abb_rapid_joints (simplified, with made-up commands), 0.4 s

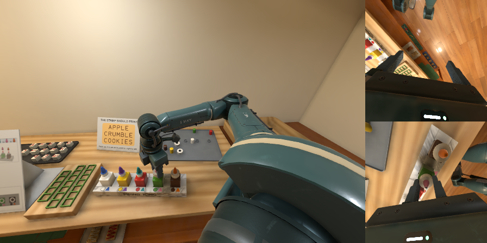R joints 87 60 -91 125 -94 88 164, 365 -224 110, 0 0 -100, -99 15 0, 32. L joints 115 48 -86 126 -63 98 -99, 316 156 280, 0 0 -100, 0 100 0, 110. Torso joints 388. Base. Head -48 31. Camera 89 -67 519, 57 -63 -52, -74 -67 0
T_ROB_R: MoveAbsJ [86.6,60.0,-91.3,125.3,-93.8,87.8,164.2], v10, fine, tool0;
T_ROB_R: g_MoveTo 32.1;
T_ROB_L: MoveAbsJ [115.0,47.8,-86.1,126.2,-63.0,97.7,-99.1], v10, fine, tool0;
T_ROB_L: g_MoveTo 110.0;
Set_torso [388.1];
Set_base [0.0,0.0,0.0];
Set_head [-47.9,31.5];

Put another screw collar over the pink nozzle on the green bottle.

T_ROB_R: MoveAbsJ [87.2,60.0,-92.1,125.2,-93.8,87.4,165.3], v10, fine, tool0;
T_ROB_R: g_MoveTo 47.1;
